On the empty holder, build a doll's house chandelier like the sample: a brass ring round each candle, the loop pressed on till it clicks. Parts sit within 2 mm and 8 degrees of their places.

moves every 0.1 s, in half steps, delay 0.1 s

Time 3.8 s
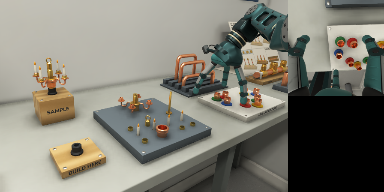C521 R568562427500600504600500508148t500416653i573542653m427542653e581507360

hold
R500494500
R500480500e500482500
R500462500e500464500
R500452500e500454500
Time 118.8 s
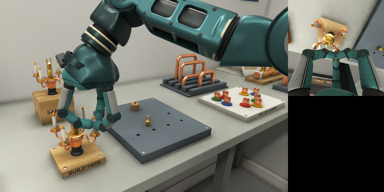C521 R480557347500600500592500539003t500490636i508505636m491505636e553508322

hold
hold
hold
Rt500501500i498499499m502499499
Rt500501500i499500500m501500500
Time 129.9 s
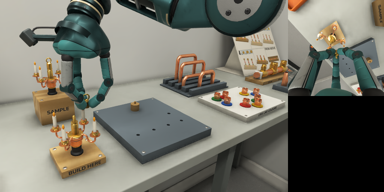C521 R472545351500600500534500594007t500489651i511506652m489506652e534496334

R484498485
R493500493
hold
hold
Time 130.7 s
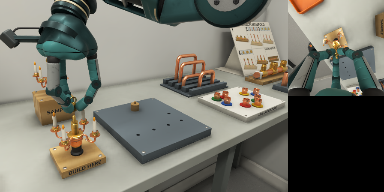C521 R469547349500600500529500596007t500489651i511506652m489506652e532495334

R500510500
R500508500
R500506500
R500506500
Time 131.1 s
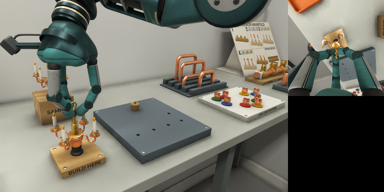C521 R469548349500600500529500596007t500489651i511506652m489506652e532495334

R500506500
R500506500
Rt500510495m516492491
Rm516492491
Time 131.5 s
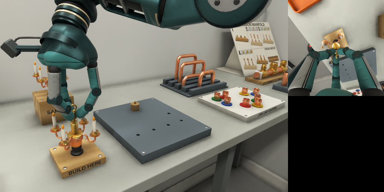C521 R469550349500600500529500596007t500489651i511506652m489506652e532495333

Rm516492491
Rm516492491
Rm516492491
Rm516492491
R500500500m516492491
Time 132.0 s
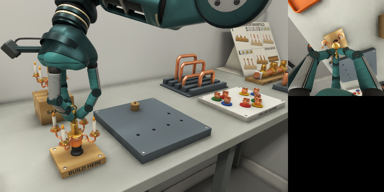C521 R469550349500600500529500596007t500489652i511506652m489506652e532495333

R500504500m516492490
R500506500m516492490
R500506500m516492490
R500506500m516493491
Rm516493491
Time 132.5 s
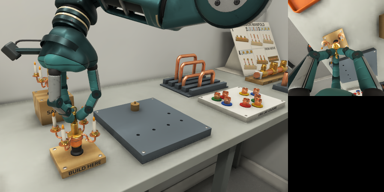C521 R469551349500600500529500596007t500489652i511506652m489506652e532495333

Rm516493491
Rm516493491
Rm516493491
Rm516493491
Rm516493491
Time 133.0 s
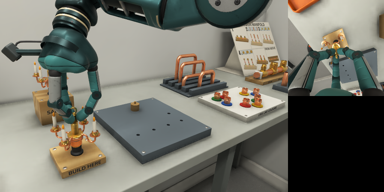C521 R470551349500600500529500596009t500488652i512507652m488507652e532495333

Rt500508496i488494493m512494493
Rt500503499i496498498m504498498
Rt500499500i501500500m499500500
Rt500499500
Rt500498500i501501500m499501500
Rt500498500i502501500m498501500
Rt500494500i504503500m496502500
Ri504503500m496503500
Rt500496500
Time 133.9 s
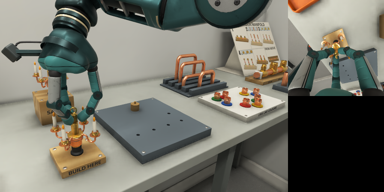C521 R469551349500600500529500596019t500482652i516509652m485509652e532495333

Rt500498500
hold
R500498500
R500496500
R500492500
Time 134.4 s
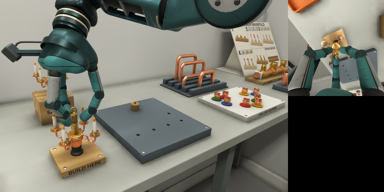C521 R469551349500600500529500596023t500481652i517510652m483510652e532495333

R500486500
R500478500
R500474500501504499500
R500474500500510500500
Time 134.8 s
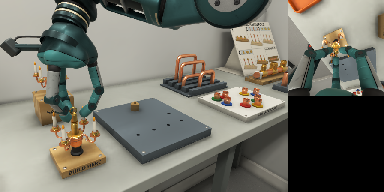C521 R469547349500600500530500595023t500481652i517510652m483510652e532495333

R501476499500512500500
R500482500500514500500
R500488500500512500500
R500494500500508500500
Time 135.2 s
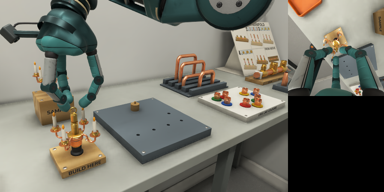C521 R469543349500600500539500592023t500481652i517510652m483510652e533496333

hold
hold
Rt500499501i501500501
Rt500486504i512507504m488507504
Rt500455504i537522504m462522504
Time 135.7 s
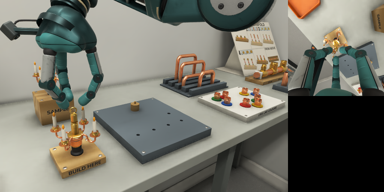C521 R469542349500600500540500592029t500477654i520511653m481511653e533496333

Rt500432494i562536494m438536494
Rt500432482i564537482m436537482
Rt500454479i544525480m456525480
Rt500478486
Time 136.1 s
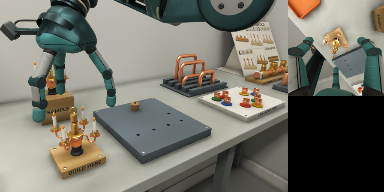C521 R469542349500600500540500592148t500405645i582547647m418547647e533496333

hold
hold
hold
Rt500499498
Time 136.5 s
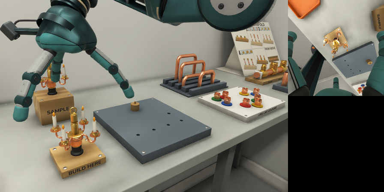C521 R469542349500600500540500592148t500392636i594554638m406554638e533496333

hold
R500504500
R500516500
R503530500
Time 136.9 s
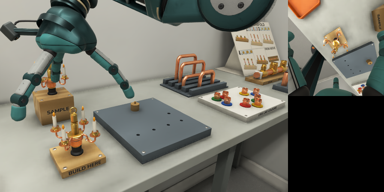C521 R469545349500600500540500592148t500392635i594554638m406555638e533496333

R503546500
R500558500
R500566500
R500568500
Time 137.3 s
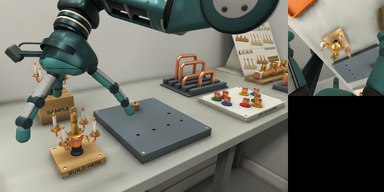C521 R470557349500600500540500592148t500392635i594554638m406555638e534497332

R500564500
R500554500
R500540500
R500528500
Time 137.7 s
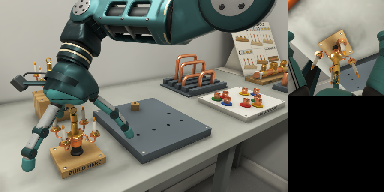C521 R470568349500600500540500592148t500392635i594554638m406555638e533496333

R500518500
R500514500
R500510500
R500508500
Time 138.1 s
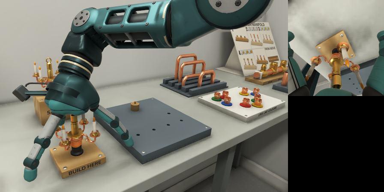C521 R470571349500600500540500592148t500392635i594554638m406555638e533495333

R500510500
R501514499
R503518500
R504524498
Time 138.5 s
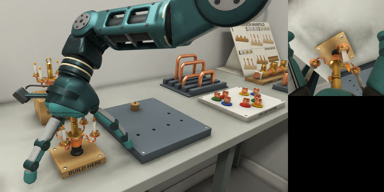C521 R469571349499600500540500592148t500392635i594554638m406555638e532495334

R504528498
R505530497
hold
hold
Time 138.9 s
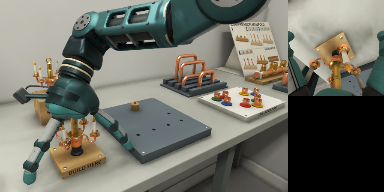C521 R469572349498600501540500592148t500392635i594554638m406555638e531494334

R507518498
R506504500
R504480498
R501456499
R501434499
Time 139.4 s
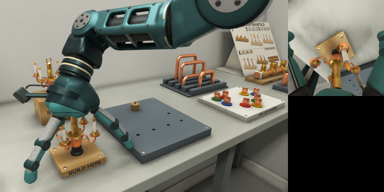C521 R469567349499600500540500592148t500392635i594554638m406555638e534497333

R504430498
R504438498
R503448500500500500500
R511454496503500508500
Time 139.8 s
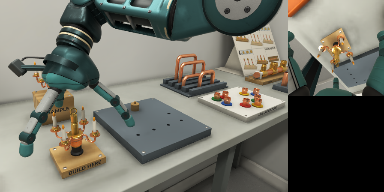C521 R470555348499600500540500592148t500392635i594554638m406555638e535498332

R525454490507500517500
R540450485510498525500
R548444481512498532500
R553444480513498533500
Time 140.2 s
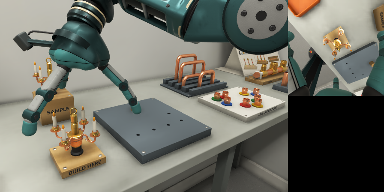C521 R477543346482598507539501592148t500392635i594555638m406555638e548506326

R553446480513500533500
R553450480513500533500
R554452481513498533500
R555456480513498533500
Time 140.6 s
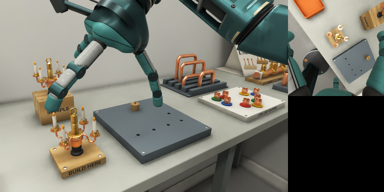C521 R487532342458589516538501592148t500392635i594555638m406555638e566512316

R557460478512498532500
R551470481512500526500
R543480485508500521500
R529490488505500512500
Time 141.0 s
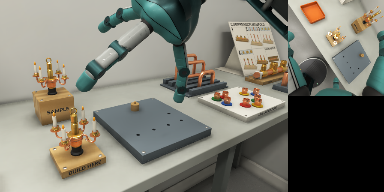C521 R498524338441578522537502593148t500392635i594555638m406555638e582513304

R518496492
R508500497
hold
hold
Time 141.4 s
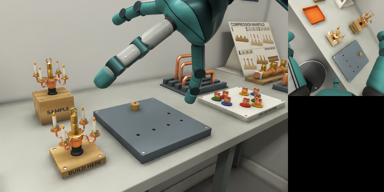C521 R500524337440576523537502593148t500392635i594555638m406555638e585512302

hold
hold
hold
hold
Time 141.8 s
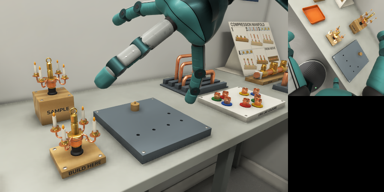C521 R500524337440576523537502593148t500392635i594555638m406555638e585513302

hold
hold
hold
hold
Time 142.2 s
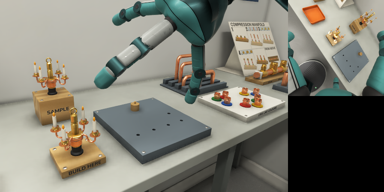C521 R500524337440576523537502593148t500392635i594555638m406555638e585513302

done
